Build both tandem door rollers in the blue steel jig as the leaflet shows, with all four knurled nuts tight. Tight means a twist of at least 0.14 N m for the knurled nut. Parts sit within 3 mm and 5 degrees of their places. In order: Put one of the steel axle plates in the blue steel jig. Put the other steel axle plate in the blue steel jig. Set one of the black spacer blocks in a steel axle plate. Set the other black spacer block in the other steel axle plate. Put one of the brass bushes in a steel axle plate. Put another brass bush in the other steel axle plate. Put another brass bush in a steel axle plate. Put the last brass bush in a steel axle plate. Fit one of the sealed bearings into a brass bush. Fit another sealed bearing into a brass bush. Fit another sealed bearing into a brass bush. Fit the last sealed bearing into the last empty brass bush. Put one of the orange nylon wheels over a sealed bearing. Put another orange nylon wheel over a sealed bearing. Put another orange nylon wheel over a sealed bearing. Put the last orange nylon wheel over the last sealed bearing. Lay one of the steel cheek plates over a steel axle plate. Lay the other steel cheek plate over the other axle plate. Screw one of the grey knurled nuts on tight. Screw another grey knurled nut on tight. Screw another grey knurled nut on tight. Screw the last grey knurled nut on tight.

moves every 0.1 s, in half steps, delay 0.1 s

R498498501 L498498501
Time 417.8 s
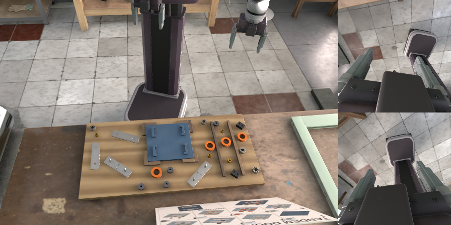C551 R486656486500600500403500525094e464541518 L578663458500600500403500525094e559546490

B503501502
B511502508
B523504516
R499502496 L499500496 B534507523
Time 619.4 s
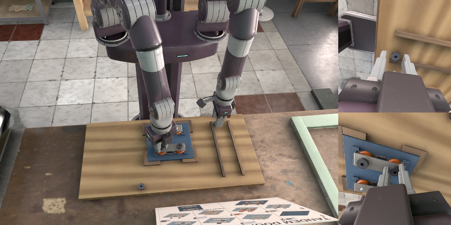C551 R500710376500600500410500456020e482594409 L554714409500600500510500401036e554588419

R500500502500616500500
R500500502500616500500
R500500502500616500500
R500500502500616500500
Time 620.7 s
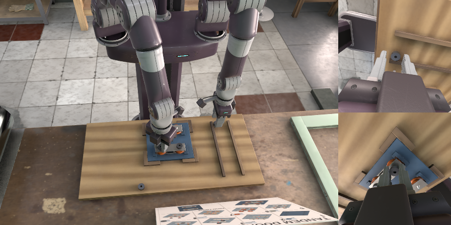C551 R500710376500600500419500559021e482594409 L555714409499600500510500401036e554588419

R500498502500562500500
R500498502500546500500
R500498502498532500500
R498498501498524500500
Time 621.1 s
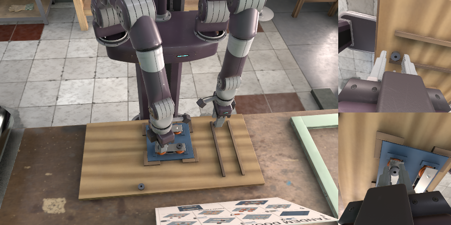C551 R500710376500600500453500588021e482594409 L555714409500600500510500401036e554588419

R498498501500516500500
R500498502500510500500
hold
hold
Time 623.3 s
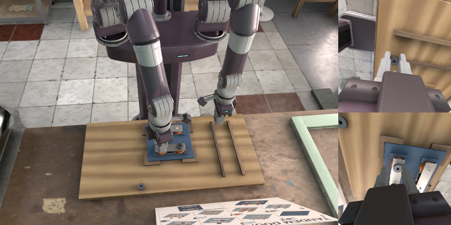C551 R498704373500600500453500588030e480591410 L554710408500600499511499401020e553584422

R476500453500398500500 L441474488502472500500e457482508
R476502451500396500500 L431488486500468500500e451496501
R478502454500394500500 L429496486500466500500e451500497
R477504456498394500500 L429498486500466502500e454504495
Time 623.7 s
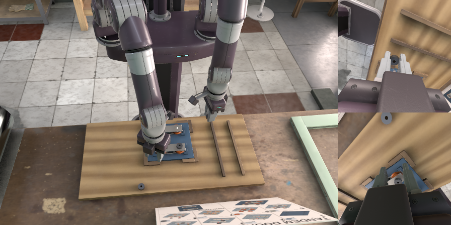C551 R494704362500600500405500532035e477595405 L543704405500600500528500404020e544579425

R477508458498394500500 L429498486500468502500e452508495
R479512458498394500500 L429500486500468502500e453508497
R479518458500394500500 L429500488500466502500e455510498
R481522459498394500500e493526484 L429500486500468502500e457510500
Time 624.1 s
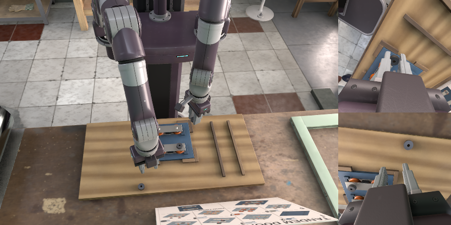C551 R489706352500600500411501454035e473601400 L528704402500600500551500414020e534581424

R480524461498396500500 L435502487500470500500
R483526465498404500500 L455514492500480500500
R486524472498418500500 L474524496
R491512486498450500500 L489518502
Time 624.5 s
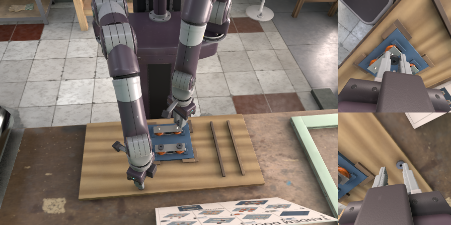C551 R485711344501600501468501405035e471609394 L515705399501600500568499426020e526583424

R499502498 L497508503500500502500
hold
hold
hold
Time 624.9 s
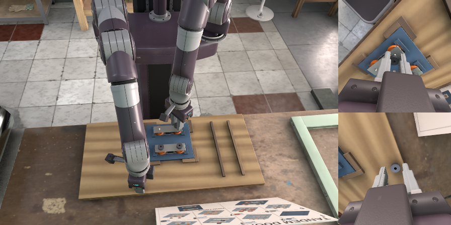C551 R484713341501600501490501401035e470612393 L514708399500600500568500427020e524586423

hold
hold
hold
R501498502
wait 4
L500500502
L500504502
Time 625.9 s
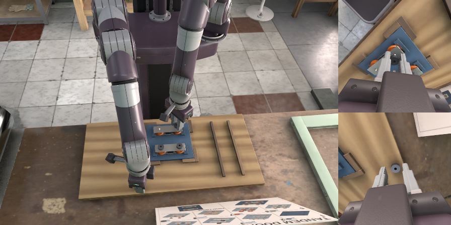C551 R484713341501600500489500401035e470612393 L514708399500600500568500427020e524586423

L500506500
L500504500
L501504502
hold
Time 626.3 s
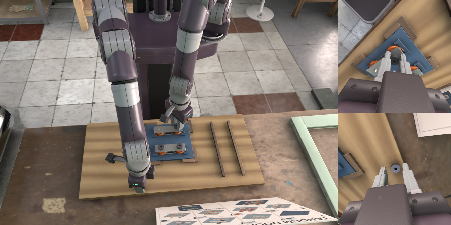C551 R484713341501600500489500401035e470612393 L514709399500600500568500427020e524587422

L500498502
hold
hold
hold
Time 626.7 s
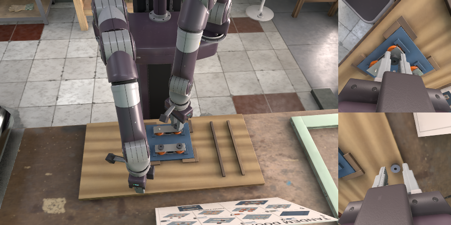C551 R484713341501600500489500401035e470612393 L514709399500600500568500427020e524587422

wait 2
L501498502
L501494502
L501492502
L500494502
hold
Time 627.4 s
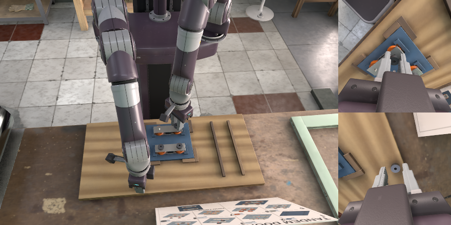C551 R484713341501600500489500401035e470612393 L514708399500600500568500427020e524586423

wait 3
L501500502
L501504502
L500506502
L500504500
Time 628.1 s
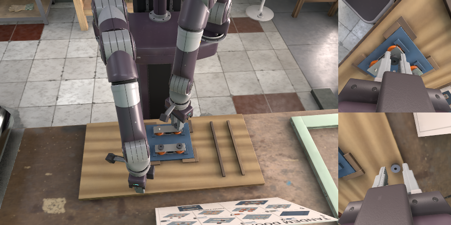C551 R484713341501600500489500401035e470612393 L514709399500600500568500427020e524586422

L500504500
hold
hold
hold
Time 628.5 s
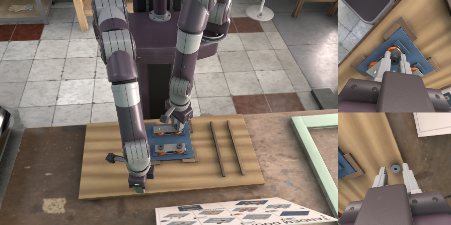C551 R484713341501600500489500401035e470612393 L514710399500600500568500427020e524587422

L500498500500548500500
L500498500500596500500
L500498500500612500500
L500498500500612500500
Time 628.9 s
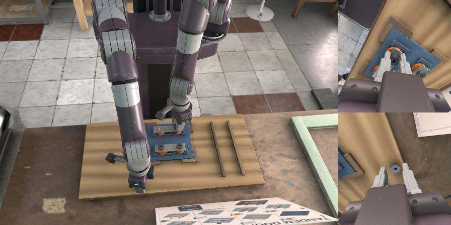C551 R484713341501600500489500401035e470612393 L514710399500600500538500408020e524587422

L500498500500614500500
L498498501500614500500
L498498501500612500500
L498498501500612500500
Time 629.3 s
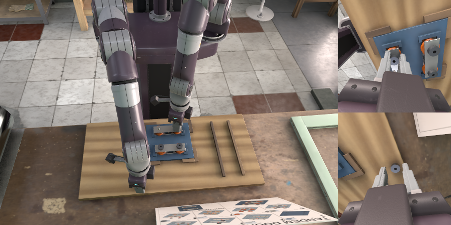C551 R484713341501600500489500401035e470612393 L514710398500600500456500410020e524587421

L497498503502614500500
L499498504502614500500
L499498504502614500500
L499498506500614500500
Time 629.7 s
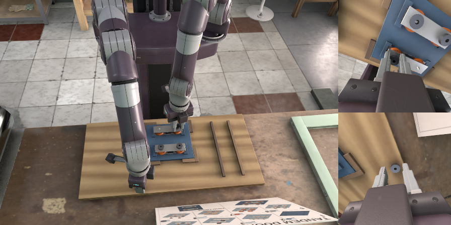C551 R484713341501600500489500401035e470612393 L514710398500600500403500474020e524587421

L499498506500614500500
L499498506502614499500
L501498506502612499500
L501498506500612500500
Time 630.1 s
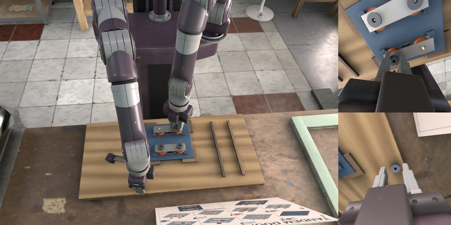C551 R484713341501600500489500401035e470612393 L513710398500600500417500557020e523587421

L501498506500614500500
L501498504500614498500
L503498505500614498500
L503498505500614500500
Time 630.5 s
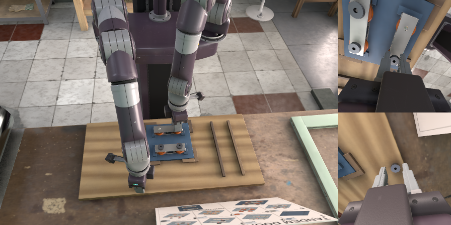C551 R484713341501600500489500401035e470612393 L513710398500600500488500599020e523587421

L503498505500614500500
L503498503500614500500
L503498503500614498500
L503498503500614500500
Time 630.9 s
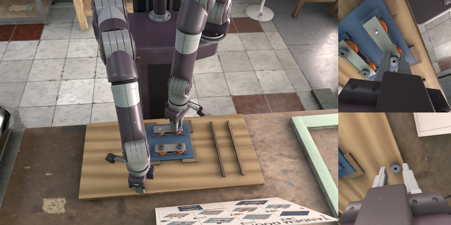C551 R484713341501600500489500401035e470612393 L513710399500600500567500574020e523587421

L504498501500614500500
L504500501500598500510
L501500502500516500508
L500498502500430500500
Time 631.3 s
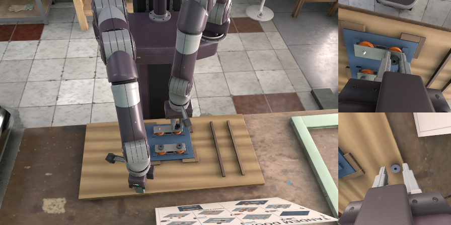C551 R484713341501600500489500401035e470612393 L514710399500600500600500502025e524587421

L498498500500392500500
L498498500498384500500
L500498502500384498500
L500498502500384500500
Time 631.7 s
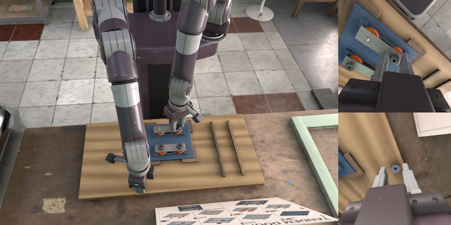C551 R484713341501600500489500401035e470612393 L513710399500600500577500563028e523587421

L500500500500384500500
L500500500500384500500
L500498500500384500500
L502498500500384500500
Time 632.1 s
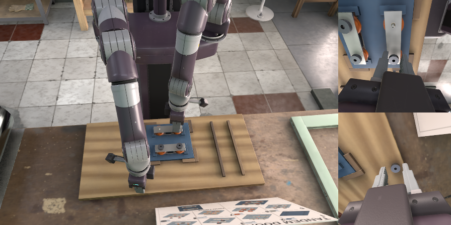C551 R484713341501600500489500401035e470612393 L513710399500600500501500600028e523587421

L502498500500384500500
L502498500500384500500
L501498502500384500500
L501498502500384500500
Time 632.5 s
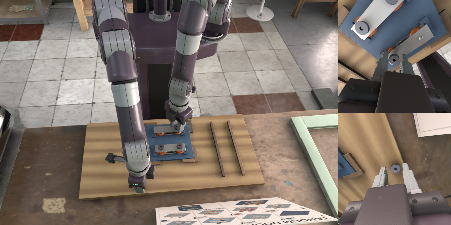C551 R484713341501600500489500401035e470612393 L514710398500600500424500565028e524587421

L500498502500384500500
L500498502500384500500
L501500502500384500500
L501500502500384500500
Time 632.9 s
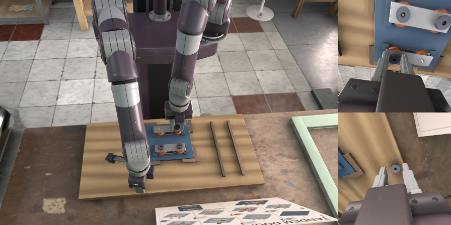C551 R484713341501600500489500401035e470612393 L514710398500600500401500483028e524587421

L501498502498384500500
L500498502498384500500
L499498504500384500500
L499498504500384500500
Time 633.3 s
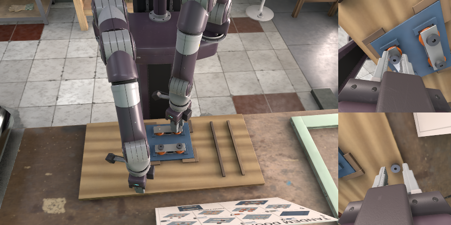C551 R484713341501600500489500401035e470612393 L514710398500600500450500413028e524587421

L500498502500384500500
L500498502500384500500
L501498502498384500500
L500498500498400500485
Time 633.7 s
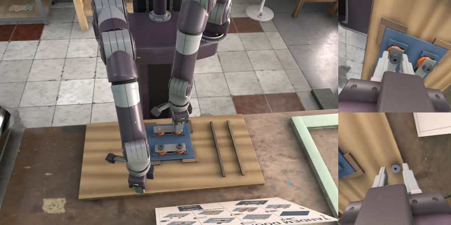C551 R484713341501600500489500401035e470612393 L514710399500600501535501406028e524587421

L500500502500482500500
L500500502500568500500
L501500502500610500500
L501500502500618500492
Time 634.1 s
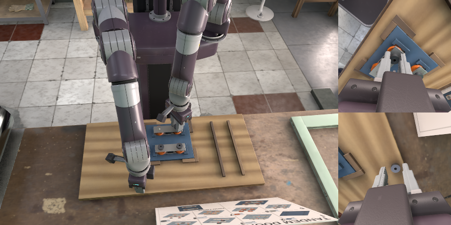C551 R484713341501600500489500401035e470612393 L514710398500600500550500413021e524587421

L501500502500616500500
L500500502500616500500
L500500502500616500500
L501500502500616500500
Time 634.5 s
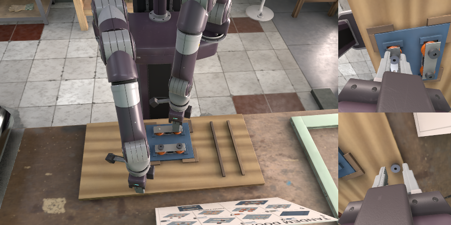C551 R484713341501600500489500401035e470612393 L514710398500600500465500406021e524587421

L501500504502616500500
L501500504502616500500
L501500502500616500500
L501500502500616500500
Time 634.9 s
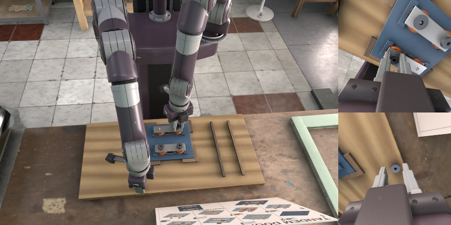C551 R484713341501600500489500401035e470612393 L514710398500600500406500467021e524587421

L501500502500616500500
L501500502500616500500
L501500502500616500500
L501500502500616500500
